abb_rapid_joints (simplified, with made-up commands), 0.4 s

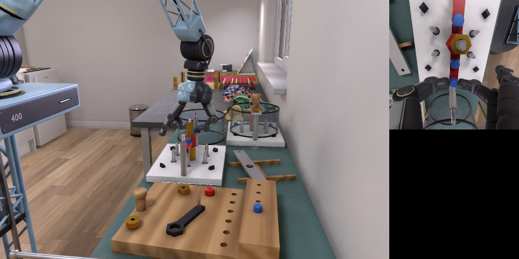R joints -2 41 37 116 -36 38 -121, 543 298 96, -6 0 -100, -100 -5 6, 14, tips 0 -21 157, 30 100 174, 0 17 160, -30 103 174. Torso joints 528. Camera 731 -689 406, -18 94 -29, 98 18 -1
MoveAbsJ [-1.6,40.7,36.6,116.3,-36.0,37.8,-120.7], v10, fine, tool0;
g_MoveTo 14.2;
Set_thumb [0.0,-20.9,157.5];
Set_index [30.3,100.2,174.5];
Set_middle [0.0,16.6,160.1];
Set_ring [-30.3,102.8,173.6];
Set_torso [528.3];

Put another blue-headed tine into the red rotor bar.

MoveAbsJ [-1.7,40.6,36.5,116.4,-36.1,37.6,-120.6], v10, fine, tool0;
g_MoveTo 23.6;
Set_thumb [0.0,-27.4,158.0];
Set_index [30.3,107.7,169.5];
Set_middle [0.0,23.6,160.1];
Set_ring [-30.3,109.1,169.6];
